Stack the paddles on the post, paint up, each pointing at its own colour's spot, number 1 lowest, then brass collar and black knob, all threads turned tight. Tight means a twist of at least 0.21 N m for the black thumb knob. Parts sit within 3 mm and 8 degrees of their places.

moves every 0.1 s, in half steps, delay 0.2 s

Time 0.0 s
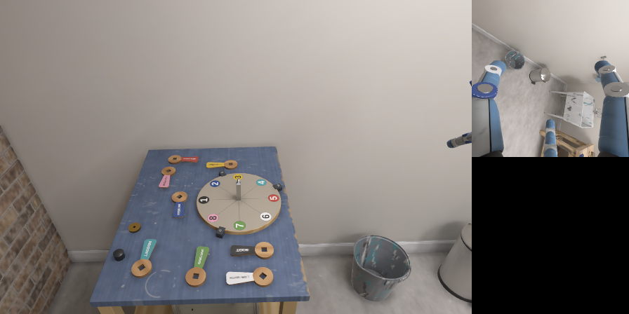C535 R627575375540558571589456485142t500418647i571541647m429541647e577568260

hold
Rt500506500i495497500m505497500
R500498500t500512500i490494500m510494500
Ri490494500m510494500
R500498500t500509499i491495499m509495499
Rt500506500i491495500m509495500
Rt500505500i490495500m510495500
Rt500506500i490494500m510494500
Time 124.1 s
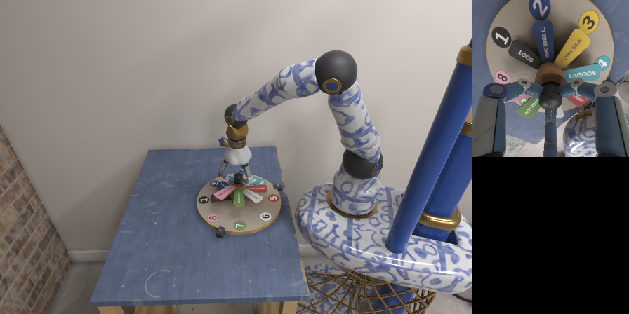C535 R499668456500600500599500511025t500479632i518511632m483511632e555561418

hold
Rt500509494i489492492m511491492
R498500501500494500500t500503498i496497498m504497498
R498498501500486500500t500499500i500500501m500500501
R498498501500472500500i501501500m499501500
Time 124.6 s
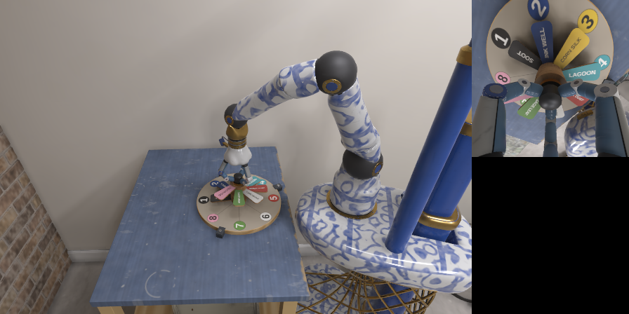C535 R499668456500600500599500511026t500479632i518511632m483511632e555561417

R500498500500452500500t500498500i502500500m499501500
R500496500500422500500t500497500i502500499m498501499
R500496500500398500500t500496499i504501499m497502499
R498496501498388501500
R500496500498386501500t500498500
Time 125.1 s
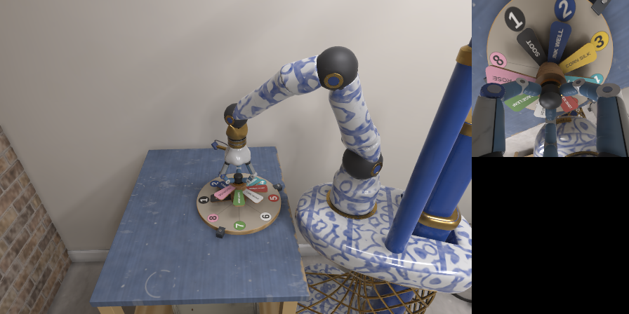C535 R499668456500600500583500556032t500476632i520512632m480512632e556559421

R500498500500386500500i501500500
R500498500500388500500i500500501m499500501
R500500500498388501500
R500500500497388499500
R500498500500388500500
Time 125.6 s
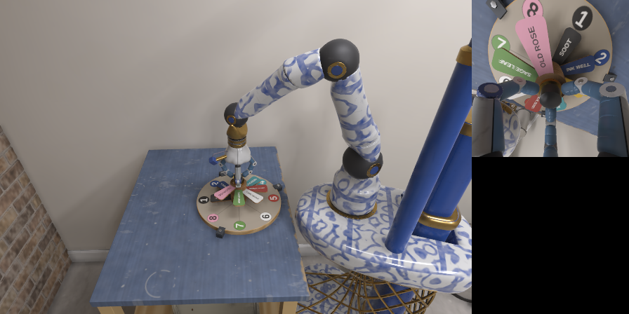C535 R499667456500600500489500599037t500473632i523513632m478513632e559557428

R500498500500388500500
R500500500500386500500
R500500500497386499500
R500500500497386499500
R500500500500388500500
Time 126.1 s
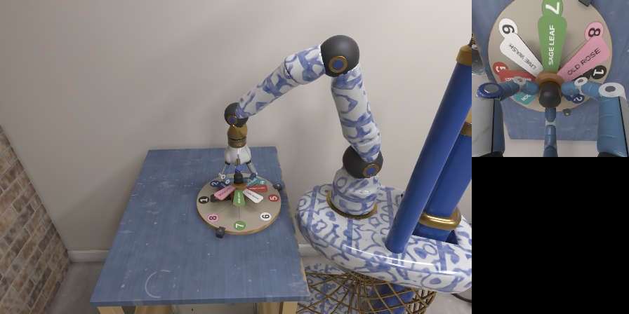C535 R499667456500600500407500536037t500473632i523513633m477513633e560556433

R500500500500386500500e502500506
R500498500498388501500
R499498498498386501500
R500500500500386500500
R500500500500386500500
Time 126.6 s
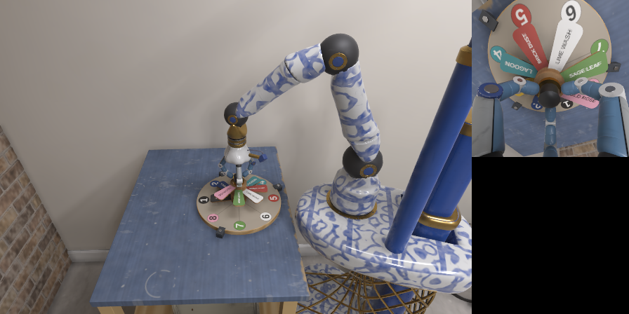C535 R499667456500600500424500435037t500473632i523513633m477513633e561556436

R500500500500386500500
R501500502500386500500
R500500500500386500500
R500500500498386501500
R500500500498394501500
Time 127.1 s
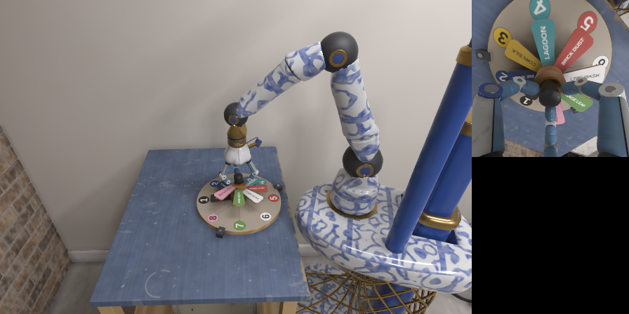C535 R499667456500600500522500403037t500473632i523513633m477513633e562556440

R500500500500434500500
R500498500
hold
hold
R500500500500512500500t500503500i498498500m502498500
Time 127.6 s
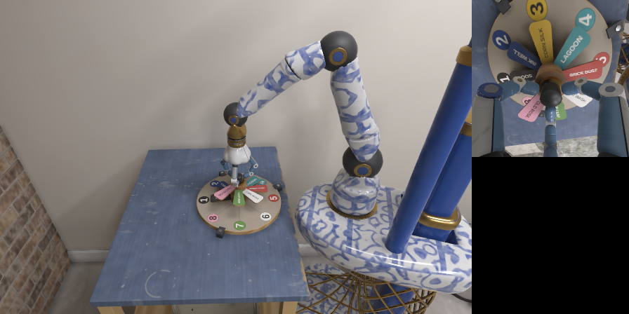C535 R499667456500600500575500434037t500473632i523513633m477513633e562556442

R500500500500528500500t500509500i493496500m507495500
R500500500500564500500t500512500i490494500m510494500
R500500500500598500500t500500499i498499499m502499499
R502502499500612500500t500502496i492496493m506497494e496500482
R502502499502618499500t500507493i486492488m512493489
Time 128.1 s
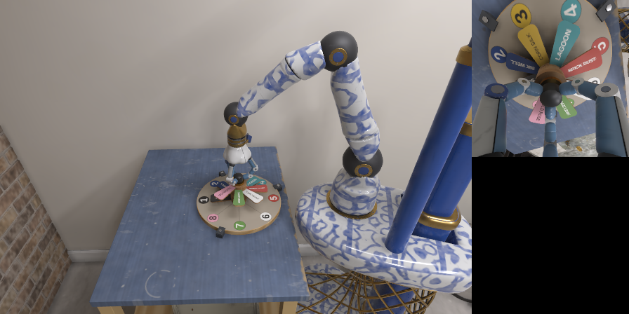C535 R499667456500600500547500412027t500479634i520511634m482510634e562556442

R500500500502616499500t500511493i484492488m515492488
R500498500500616500500i485493490m514493490
R500498500500616500500
R499498498500618500500
R501498497500616500500t500510495
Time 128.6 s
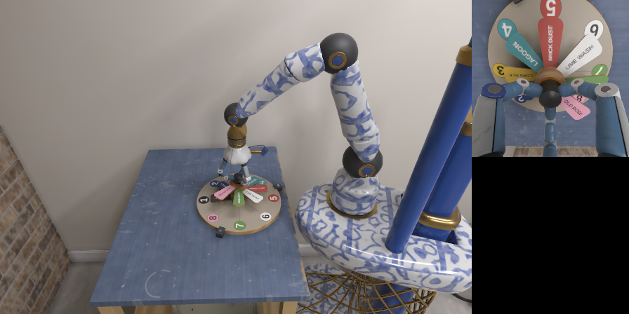C535 R499668456500600500442500419026t500478631i519510631m482510631e561556438

R501498497500616500500
R499498498500616500500
R499498498500616500500
R499498498502618499500m513492491
R499498498502616499500e496502478
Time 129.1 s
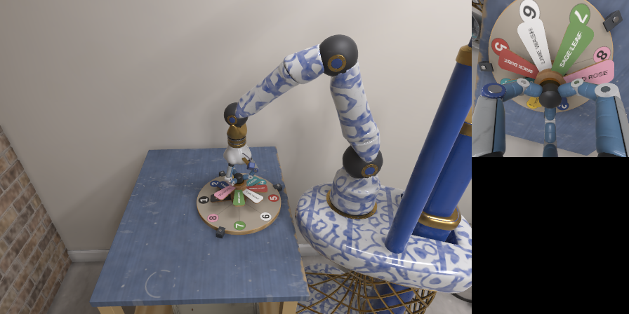C535 R499668456500600500401500516026t500478631i518511631m482510631e560557435

R499498498501616502500
R499498498503618501500
R499498498502616499500i487491491
R499498498501614502500
R499498498503618501500
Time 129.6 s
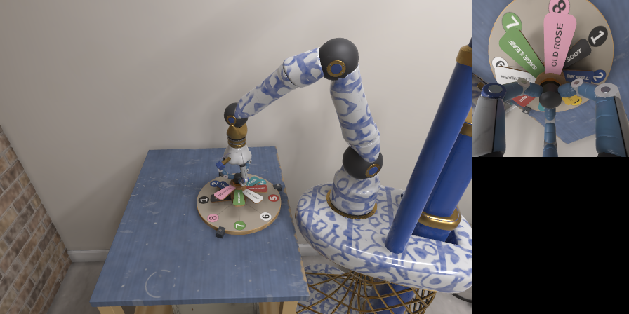C535 R499668456500600500471500596026t500479631i518511631m482510631e559557430

R499498498502618499500
R499498498502616499500e491508469
R500498500502616499500
R500498500502616499500
R500498500502608499500
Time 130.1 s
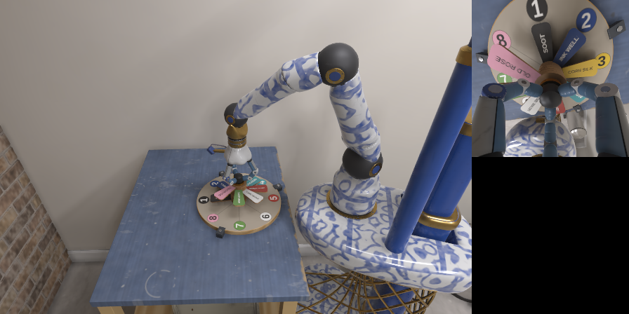C535 R499668456500600500574500568026t500479631i519511632m482510631e557558424

R500498500502568499500
hold
R500498500500502500500
R500498500500500500500t500506496i490494494m508494494
Rt500504497i493496496m506496496
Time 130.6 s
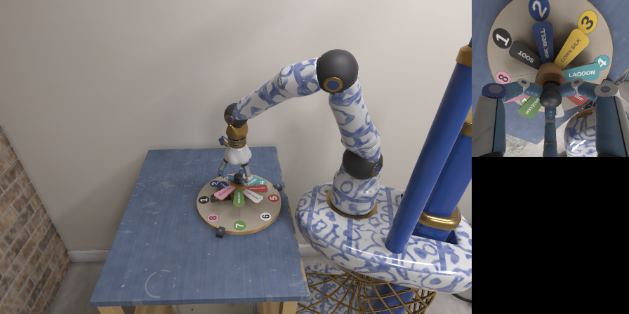C535 R499668456500600500599500511026t500479631i519510632m482510631e555560418

R500498500500496500500t500502499i497498499m502498499
R500498500500488500500t500499500i501500500m500501500
R500498500499472498500i501500500m499501500
R500500500499454498500t500498500i501500500
R500500500500424500500t500498500i502501500m499501500
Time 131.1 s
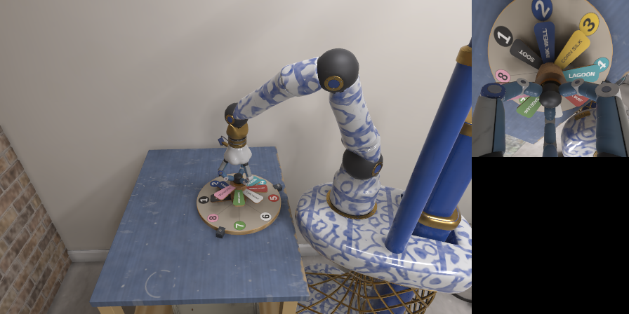C535 R499667456500600500598500518029t500477632i520511632m481510632e556560419

R500498500500398500500t500497500m498502500
R500498500498388501500t500498500i502501499
R498500501498388501500
R501500502500386500500i501500500
R500498500500386500500t500499501
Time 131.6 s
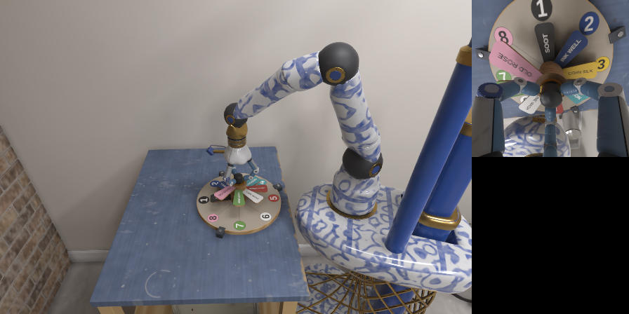C535 R499667456500600500551500586035t500474631i522513632m479513632e558558425

R500498500498388501500i500500501m499500501
R500500500498386501500
R500500500500386500500
R500500500500386500500
R500500500499386498500
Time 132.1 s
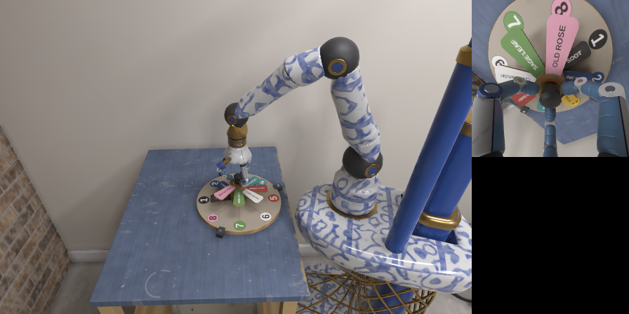C535 R499667456500600500448500586037t500473632i523513633m477513633e560557431

R500498500499386498500e501500508
R500498500498386501500
R500500500498386501500
R500500500500388500500
R500500500500386500500
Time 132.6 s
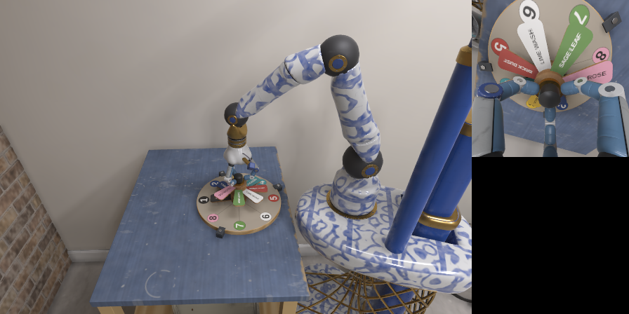C535 R499667456500600500400500494037t500473632i523513633m477513633e561556434

R500500500500386500500
R500500500500386500500
R500498500500386500500
R500498500500386500500
R500500500500388500500
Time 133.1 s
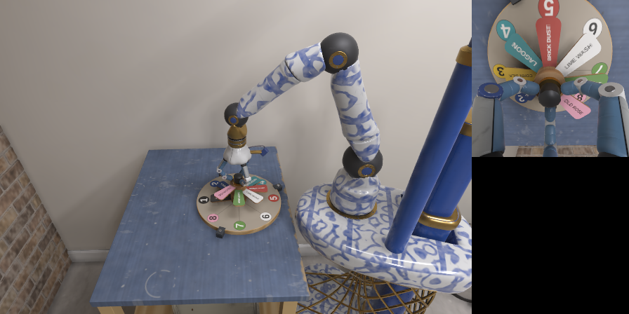C535 R499667456500600500459500409037t500473632i523513633m477513633e561556438

R500500500500388500500
R500500500500386500500
R500500500500394500500e500500504
R500500500500434500500
hold
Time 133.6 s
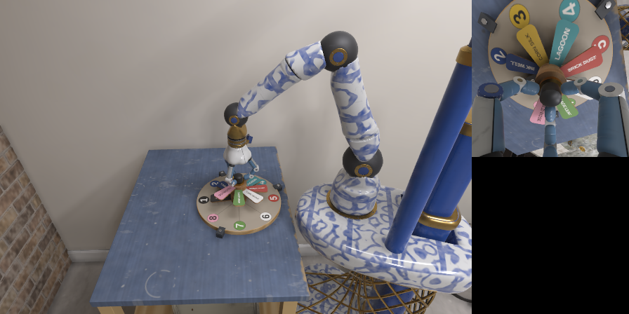C535 R499667456500600500561500421037t500473632i523513633m477513633e562556442

hold
hold
R502500499500512500500t500506500i495497500m505497500
R502500499500528500500t500512500i490495500m510494500
R501498502500564500500t500502500i498499499m503499499
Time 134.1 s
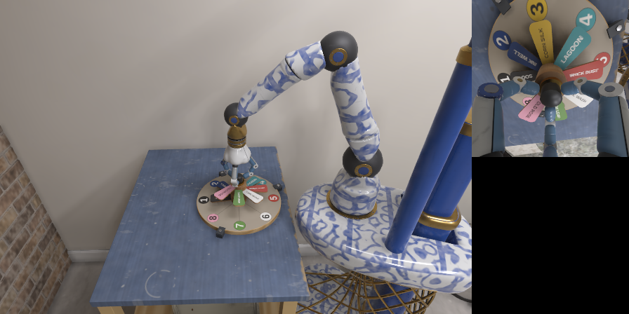C535 R499667456500600500574500433037t500473632i523513633m477513633e562556442

R500500500500598500500t500504497i493496495m506497495
R500502500500612500500t500508493i487492489m512493489
R500500500500618500500t500512492i484491488m515491488
R500498500500618500500t500511493m513492490
R500496500500618500500t500510494i485492490m513492491
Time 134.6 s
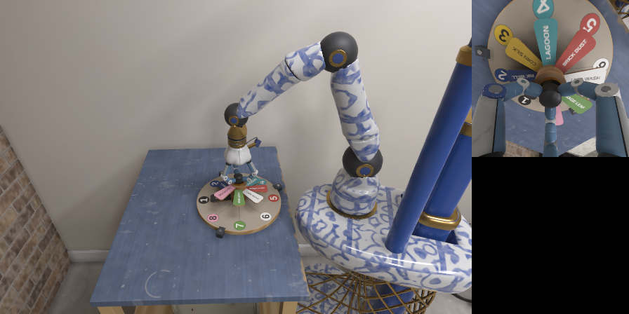C535 R499668456500600500505500400027t500478632i519510632m482510631e562556440

R500496500500618500500
R501498497500618500500
R501498497500616500500
R499498498500616500500
R499496498500618500500e497500480
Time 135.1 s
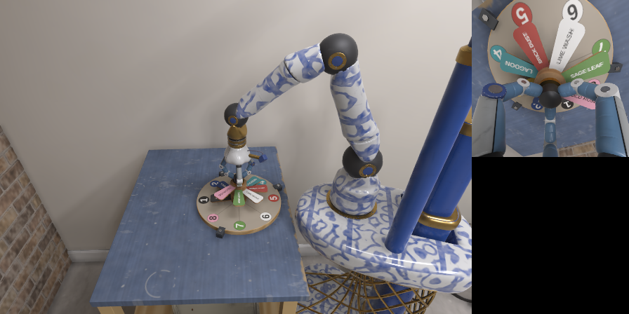C535 R499668456500600500412500452026t500478632i518510631m482510631e561556437

R499498498500616500500
R501498497502618499500
R499498498502618499500
R499498498503614501500
R499498498503616501500
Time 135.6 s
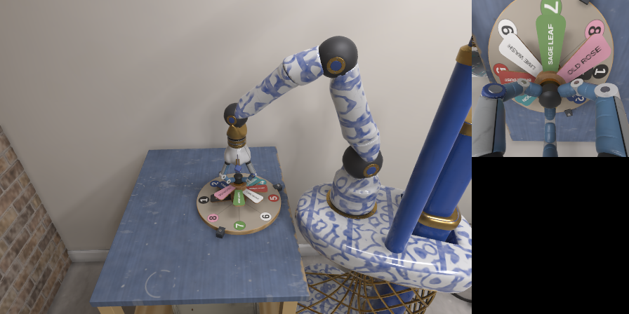C535 R499668456501600500419501558026t500478632i518511631m482510631e559557433

R499498498500618500500
R499498498500614500500
R499498498502614499500
R499498498502616499500
R499498498502618499500e493506469
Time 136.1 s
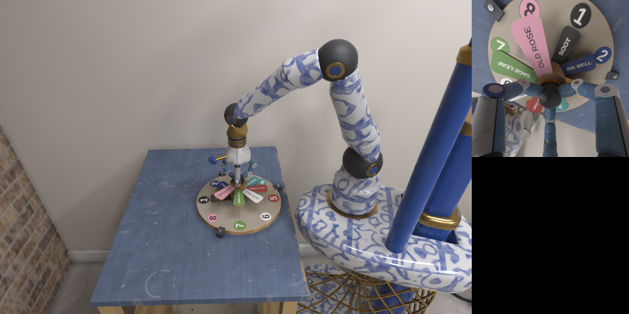C535 R499668456500600499515500599026t500479632i518511631m482510631e558557428

R499498498502618499500
R499498498502616499500
R500498500502608499500
R500498500502568499500
R500498500500524500500
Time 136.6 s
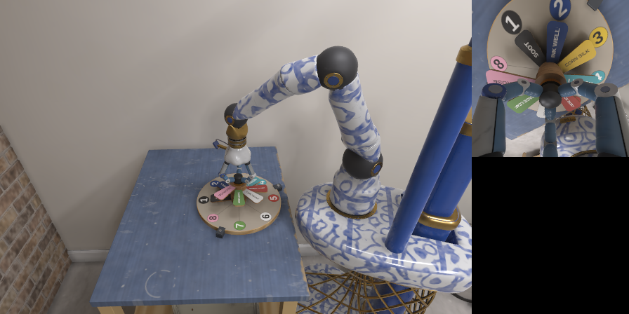C535 R499668456500600500595500530026t500479632i518511632m482510631e556559421

hold
Rt500507496i491494494m508495495
hold
hold
R500496500
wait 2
R500496500500494500500t500505497i493495496m506496497
R500496500500488500500t500502499i497498499m502499499
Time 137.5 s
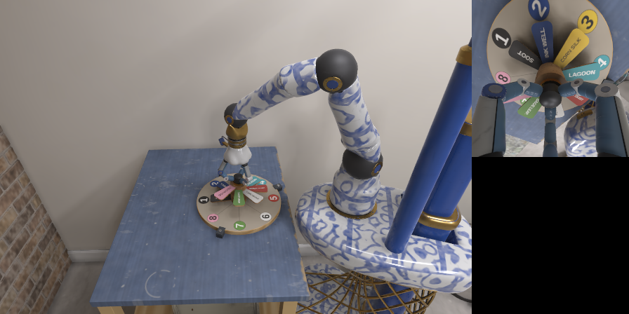C535 R499668456500600500599500511027t500479632i519511632m482510632e555560419

R500496500500474500500t500499500i501500500m500501500
R498496501500454500500t500499500m499501500
R500498500500422500500t500498499i502500499m499501499
R500498500498398501500t500498499i502501499m499501499
R500498500498386501500t500497499i502501499m498501499
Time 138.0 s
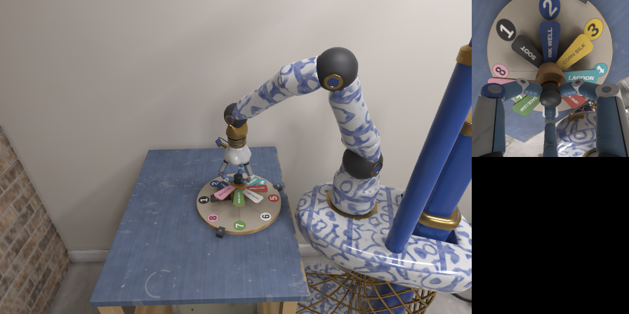C535 R499667456500600500595500532030t500477632i520512633m480511633e556559420

R500500500500384500500t500498500
R500500500500386500500i501500500m499501500
R500498500498386501500t500499501
R501500502498384501500i501500501m499501501
R500500500500382500500
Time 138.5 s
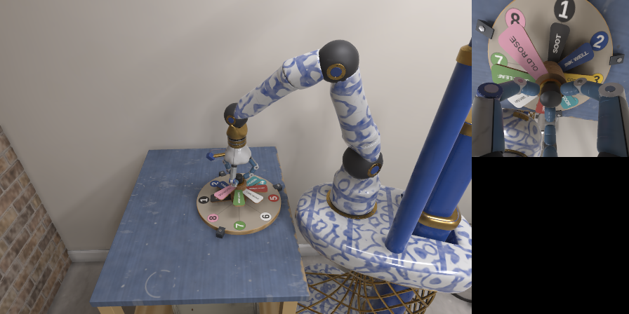C535 R499667456500600500520500598035t500474631i522513631m478512632e558557428

R500498500500386500500e502500510
R500498500499386498500
R500500500499384498500i500501500
R500500500498384501500
R500500500498384501500
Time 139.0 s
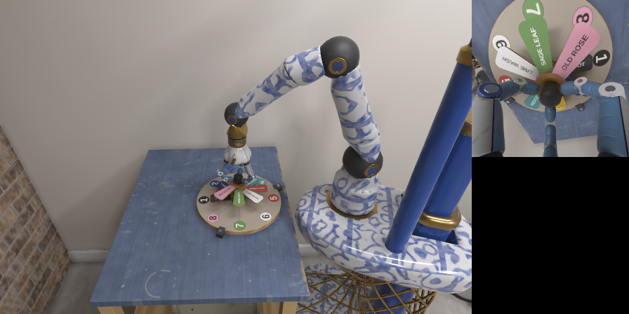C535 R499667456500600500421500562037t500473632i523513632m477513632e560557432

R500500500500384500500
R500500500500386500500
R500498500500386500500
R500498500500384500500
R500500500499382498500
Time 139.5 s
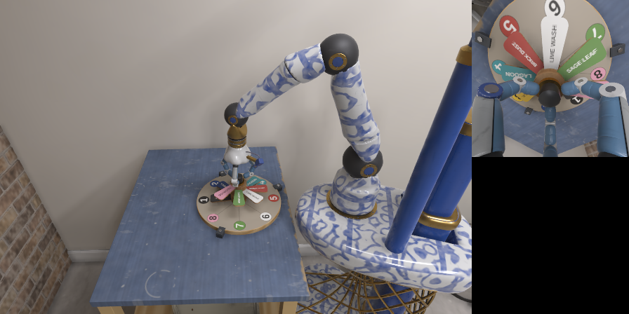C535 R499667456500600500410500456037t500473632i523514632m477513632e561556436

R500500500499386498500
R500500500498386501500
R500500500498384501500
R500500500500384500500e502500506
R500500500500386500500
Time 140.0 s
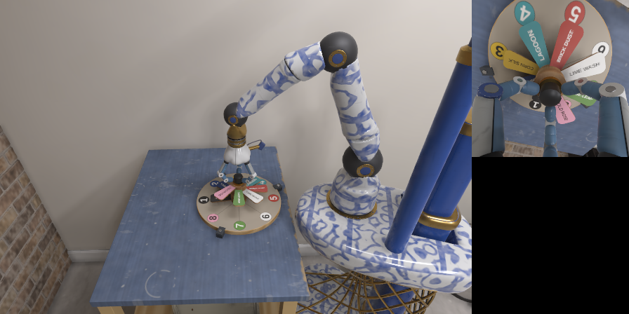C535 R499667456500600500499500400037t500473632i523514632m477513632e561556440

R502498499498392501500
R501498502498432501500
R500500500501476502500
hold
hold
